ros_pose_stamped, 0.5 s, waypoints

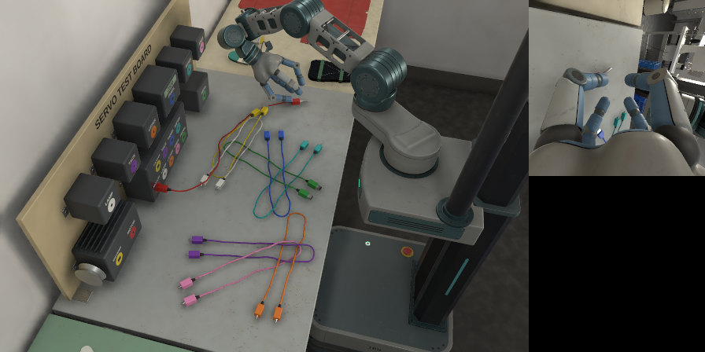R 427 -254 885, -77 -3 -63, -47 70 54, 44, tips 0 -32 158, 31 0 158, 0 32 158, -31 0 158. Base. Camera 223 992 1932, 15 -63 -76, -97 -24 1
pose: {position: {x: 0.4271, y: -0.2542, z: 0.8846}, orientation: {x: 0.357, y: -0.830, z: -0.155, w: 0.399}}
gripper: {position: 0.0442}
thumb: {thumb_x: 0.0000, thumb_y: -0.0316, thumb_z: 0.1578}
index: {index_x: 0.0313, index_y: 0.0000, index_z: 0.1577}
middle: {middle_x: 0.0000, middle_y: 0.0315, middle_z: 0.1577}
ring: {ring_x: -0.0310, ring_y: 0.0000, ring_z: 0.1576}
base: {forward: 0.0000, left: 0.0000, turn_left: 0.000}

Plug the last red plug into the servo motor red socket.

pose: {position: {x: 0.4231, y: -0.2604, z: 0.8514}, orientation: {x: 0.427, y: -0.795, z: -0.121, w: 0.413}}
gripper: {position: 0.0444}
thumb: {thumb_x: 0.0000, thumb_y: -0.0318, thumb_z: 0.1579}
index: {index_x: 0.0316, index_y: 0.0000, index_z: 0.1577}
middle: {middle_x: 0.0000, middle_y: 0.0317, middle_z: 0.1581}
ring: {ring_x: -0.0312, ring_y: 0.0000, ring_z: 0.1580}
base: {forward: -0.0001, left: 0.0000, turn_left: 0.000}
